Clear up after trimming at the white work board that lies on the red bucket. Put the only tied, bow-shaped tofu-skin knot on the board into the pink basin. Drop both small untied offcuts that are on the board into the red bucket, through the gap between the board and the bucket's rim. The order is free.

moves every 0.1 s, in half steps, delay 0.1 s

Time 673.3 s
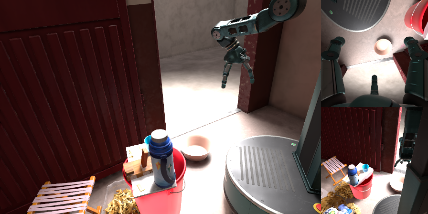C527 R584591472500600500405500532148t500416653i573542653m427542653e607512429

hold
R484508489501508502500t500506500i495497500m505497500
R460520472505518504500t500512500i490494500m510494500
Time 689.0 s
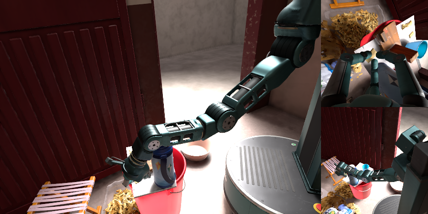C527 R463645385484588545567476571013t500483651i511507650m488507651e546593395

R466446588483506494500
R490450597483504494500
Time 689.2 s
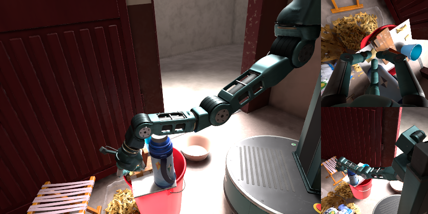C527 R458639391487590541569479570013t500483651i511507650m488507651e541587399

R514454598483502494500
R536460595484502496500t500501500m501499500
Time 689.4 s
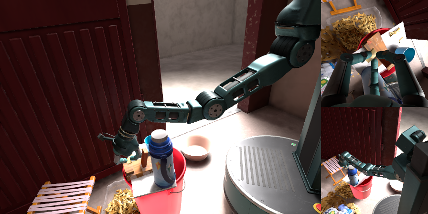C527 R457634401489593535569482570013t500483651i511507650m488507651e539587406

R560472585484508496500i499499500
R579488570484514496500m502499499
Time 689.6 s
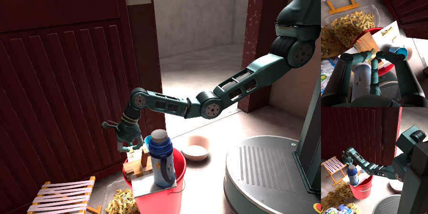C527 R460629411490595529569485571013t500483651i511507650m488507651e540591413

R593512547483522499500i499499499
R598534528484528500500t500502499
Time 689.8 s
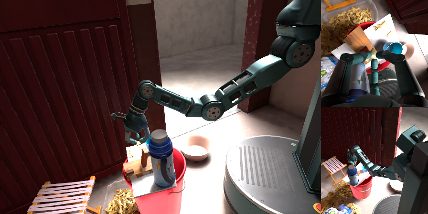C527 R468627419492597523572489568012t500483651i511506651m488507651e545598419

R598554512486534499500
R593564503485536498500
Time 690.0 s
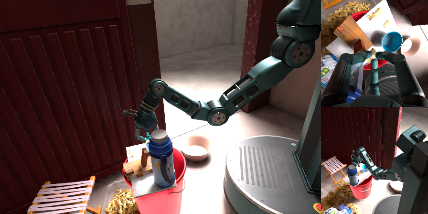C527 R478631422494598518579494562011t500483651i510506650m488507650e552607422

R589572501485536498500
R582574500487536498500
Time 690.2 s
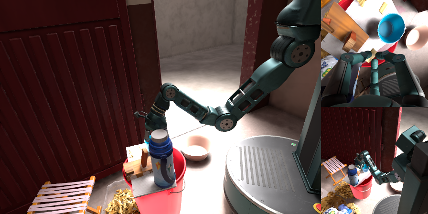C527 R488637422496599513586497551011t500484651i510506650m488507650e561616423

R567574500490532499500
R553570499492524498500
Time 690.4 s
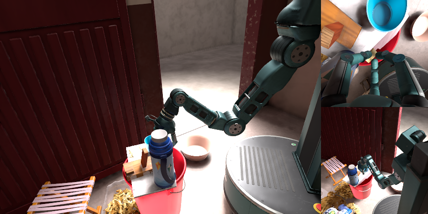C527 R497645422498600508592499539011t500484651i510506650m488507650e571622423

R535560500496516498500t500501500
R519550500499508498500
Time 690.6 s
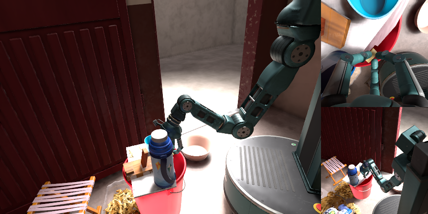C527 R503652422498600505595500531011t500484651i510506650m488507650e579626423

R507528500t500499500i503502501m499501500
Rt500495500i507504502m494503501
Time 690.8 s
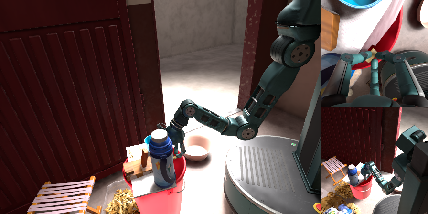C527 R505658422499600504596500527011t500484651i510506650m488507650e583628422

R498500501t500492501i510506503m491505502
Ri509505502m492505502
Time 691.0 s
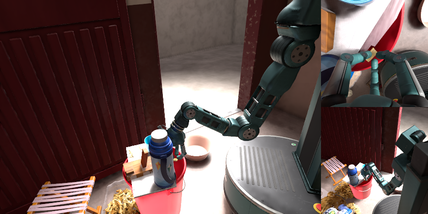C527 R506659422499600504596499527014t500482651i512507650m487507650e583628422

hold
hold
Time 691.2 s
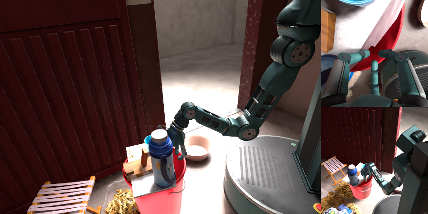C527 R506659422499600504596499527027t500477652i518511652m481511652e583628422

hold
hold
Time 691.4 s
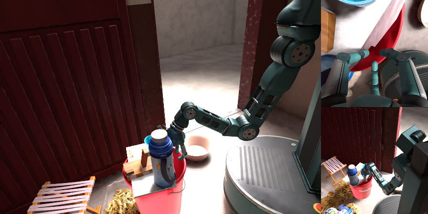C527 R505659422499600504596499527031t500476652i521512652m480512652e583628422

R492472502498502501500t500496500i503502500m496502500
R481446507498504501500
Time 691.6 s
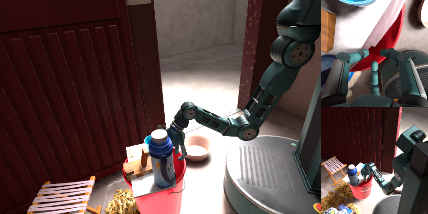C527 R505659422499600504596499527032t500476652i521512652m479512652e583628422

R460434515499506498500
R442436523498508497500
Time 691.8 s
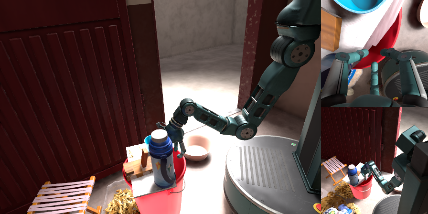C527 R504654423499600504597500526037t500473652i523513652m477513652e580627423

R429438529496510498500
R423444532496510498500
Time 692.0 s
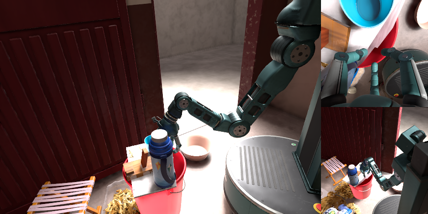C527 R498647425500600503597499523039t500472652i524514652m476514652e572623424

R418458537499512498500
R414474544499514498500
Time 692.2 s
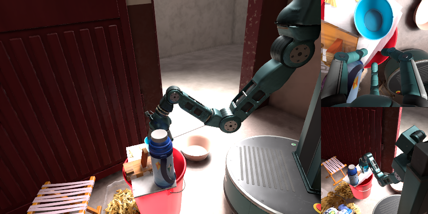C527 R490641428501600502598498520039t500472652i524514652m476514652e563617426

R413490549498514497500
R416498550496512498500
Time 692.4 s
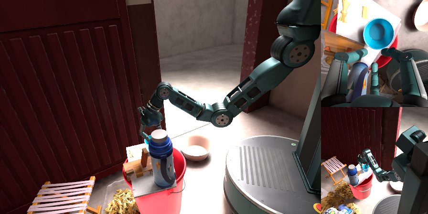C527 R481638433503600501599497514039t500472652i524514652m476514652e555610428

R424504545497512499500
R436506538500510500500
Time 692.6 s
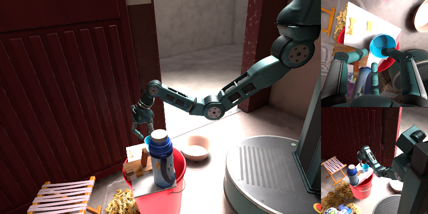C527 R471638438505600499599495510039t500472652i524514652m476514652e548602431

R453508530500508500500
R468510521
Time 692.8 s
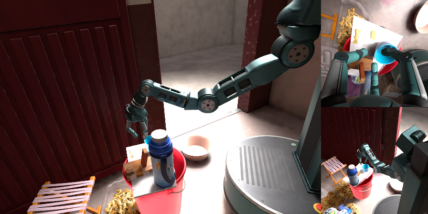C527 R465638442506600499600495506039t500472652i524514652m476514652e543594433

R481508511501502502500
R490504503
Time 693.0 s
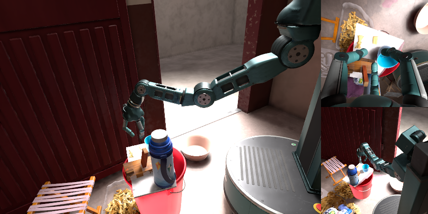C527 R461639445506600498600494504039t500472652i524514652m476514652e540589435

hold
hold
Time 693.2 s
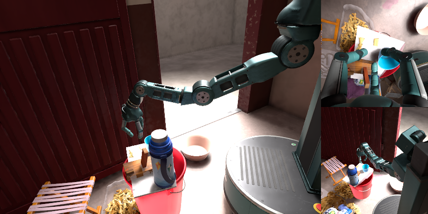C527 R460639445506600499600494504039t500472652i524514652m476514652e539587435

hold
R496520489498496504500
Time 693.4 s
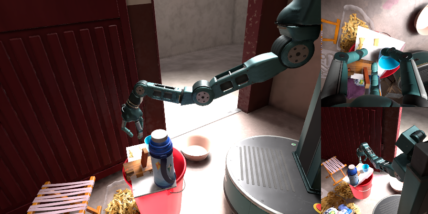C527 R460639445505600499600495504039t500472652i524514652m476514652e539587435

R490540476498492508500
R485558467498488508500
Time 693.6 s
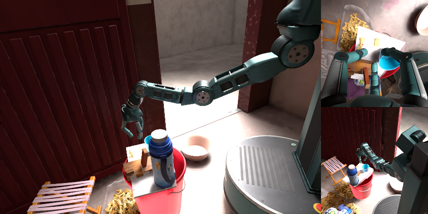C527 R459641444504600498600496505039t500472652i524514652m476514652e539588435

R484566470497488507500
R497554495497502502500
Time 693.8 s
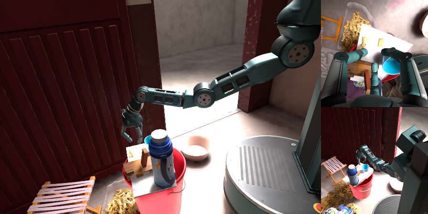C527 R458647441501600498600499509039t500472652i524514652m476514652e540589433

R513538522498518497500
R520528534497522495500
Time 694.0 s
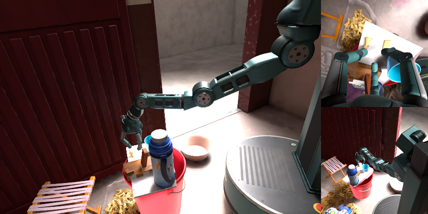C527 R457653439501600496600500510039t500472652i524514652m476514652e539588433

R519528528499518494500
R512528516501512497500
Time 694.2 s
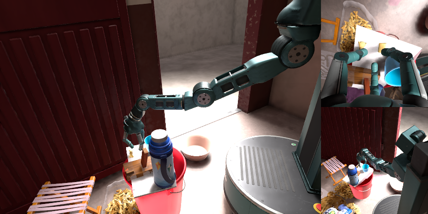C527 R459656443502600495600498501039t500472652i524514652m476514652e540589434

R504522507
R502514503500502500500
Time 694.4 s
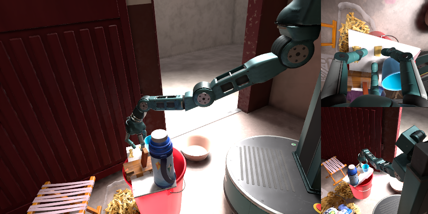C527 R461659445504600495600496497039t500472652i524514652m476514652e540590435

hold
hold
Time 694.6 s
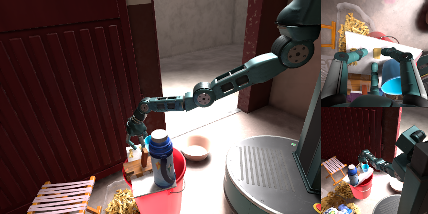C527 R461661445504600495600496496039t500472652i524514652m476514652e540589435

Rt500502500i498499500m502499500
Rt500508500i493496500m507496500
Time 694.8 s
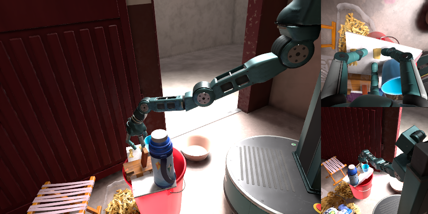C527 R461661445504600495600496496039t500472652i524514652m476514652e540589435

Rt500511500i490494500m510494500
Rt500512500i490494500m510494500
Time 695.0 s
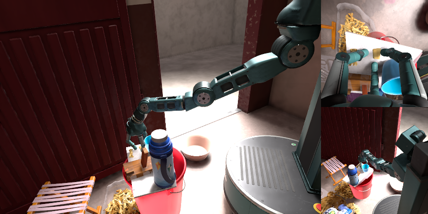C527 R461661445504600495600496496031t500476652i521512653m479512653e540589435

Rt500502500i497498499m503498499
Rt500504498i494497497m505497497
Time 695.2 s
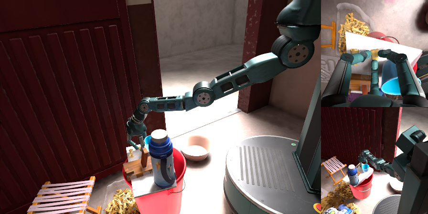C527 R461661445504600495600496496019t500483653i516509653m484509653e540589435

hold
R500494500t500505498i494497498m506497498
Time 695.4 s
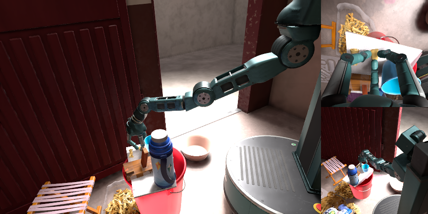C527 R461661445504600495600496496016t500483652i514508651m486508651e540589435

R500486500
R500476500
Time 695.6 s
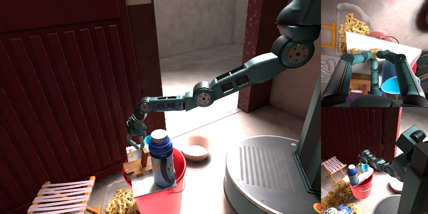C527 R461660445503600495600496496011t500485651i512507651m489506650e540589435

R498468501t500501500i498499499m500500501
R500462500m499501501
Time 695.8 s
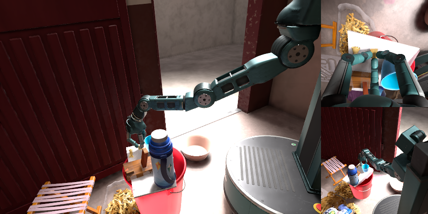C527 R461657445503600495600496496009t500485651i512507651m491505650e541590435

R500462500
R500476500
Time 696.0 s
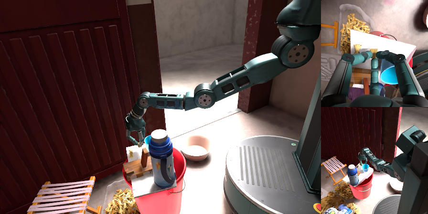C527 R461653445503600495600496496010t500485651i511506651m490506651e541591435

hold
hold
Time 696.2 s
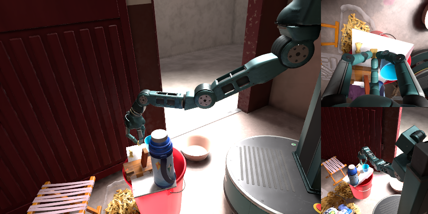C527 R461651445503600495600496496010t500485651i511506651m490506651e541591435

hold
R501474495500494500500
R505450488500488500500
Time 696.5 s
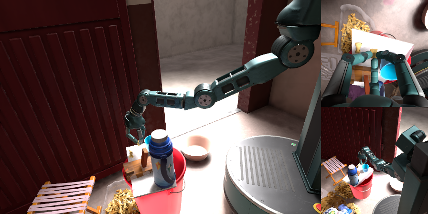C527 R461651445504600495600496496010t500485651i511506651m490506651e541591435

R522446475501484502500
R543456463501482502500
